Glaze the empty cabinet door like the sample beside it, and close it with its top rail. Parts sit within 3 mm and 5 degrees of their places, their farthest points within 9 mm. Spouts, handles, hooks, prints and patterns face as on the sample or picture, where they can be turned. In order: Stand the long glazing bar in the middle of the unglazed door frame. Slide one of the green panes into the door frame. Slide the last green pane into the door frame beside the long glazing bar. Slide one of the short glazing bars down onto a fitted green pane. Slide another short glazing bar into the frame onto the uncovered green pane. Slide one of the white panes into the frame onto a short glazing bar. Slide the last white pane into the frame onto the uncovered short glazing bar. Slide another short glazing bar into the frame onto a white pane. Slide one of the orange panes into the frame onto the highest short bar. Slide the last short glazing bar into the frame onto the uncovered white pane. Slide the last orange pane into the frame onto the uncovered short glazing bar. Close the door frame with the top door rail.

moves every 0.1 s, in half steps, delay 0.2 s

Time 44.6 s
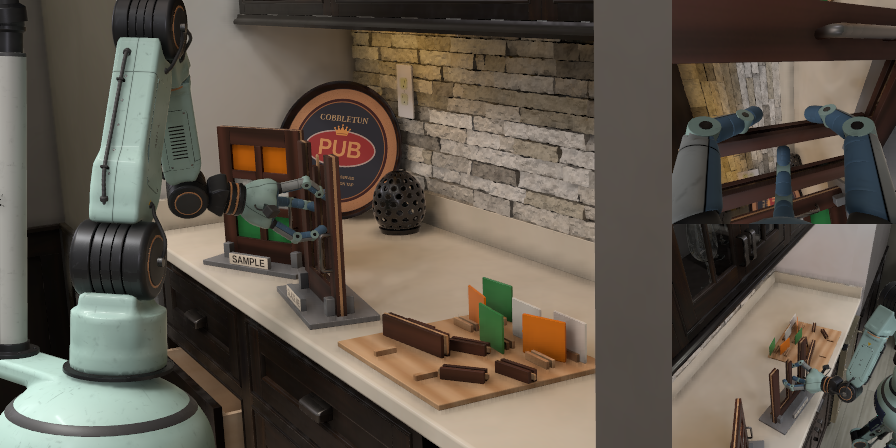C512 R487603758592527527463583542057t500464646i531517647m467518647e426513694

R500430500490500535500
R498430500492504533500
R498440501495508532500
R499458504499514529500
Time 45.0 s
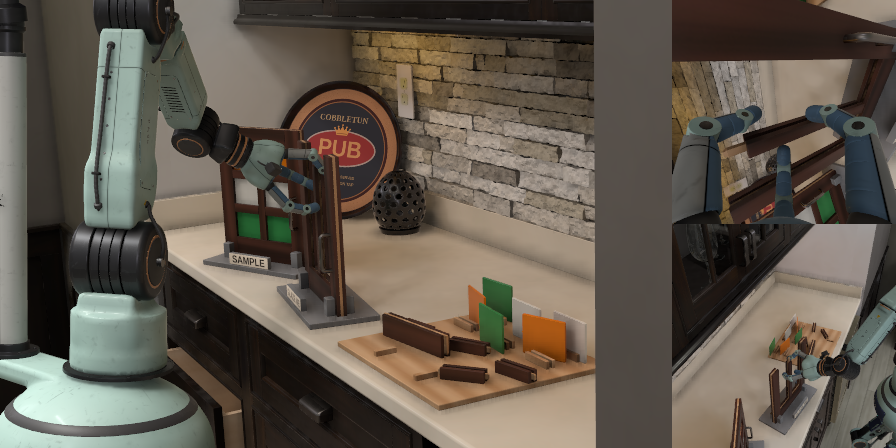C512 R487590758582553522443573536058t500463647i532518647m468518647e424506675

R501474502502520525500
R502488500505526522500
R501498502508530518500
R501502504510530517500
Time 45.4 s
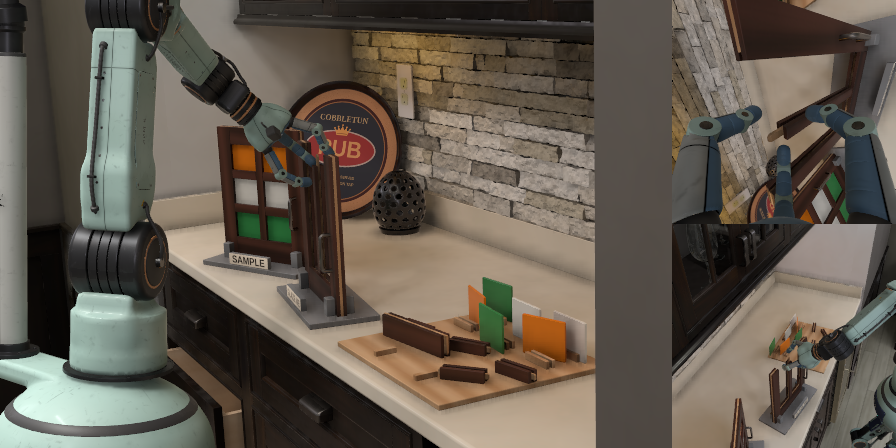C512 R486581758570570515432560542058t500463647i532518647m468518647e423505671

R501502502510532517500
R502500500509532516500
R501502502509532516500
R503502503509532516500
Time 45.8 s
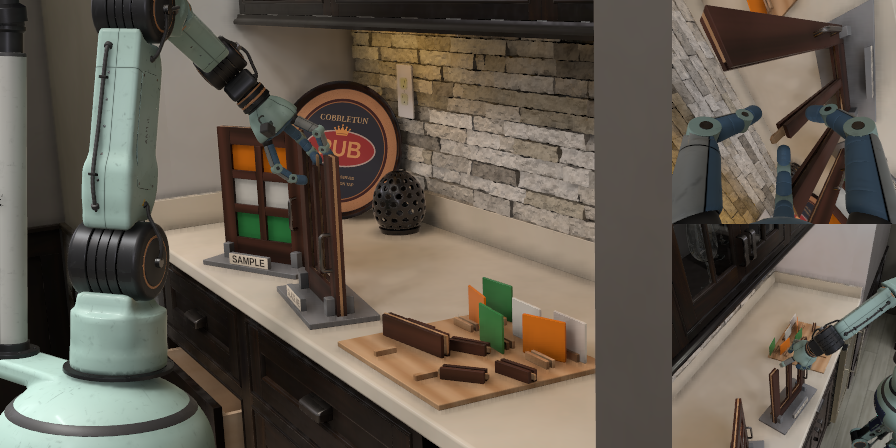C512 R486581758562578505436547561058t500463647i532518647m468518647e425506675

R503502503510532519500
R503502503510532519500
R501502502509532516500
R502502500509532516500
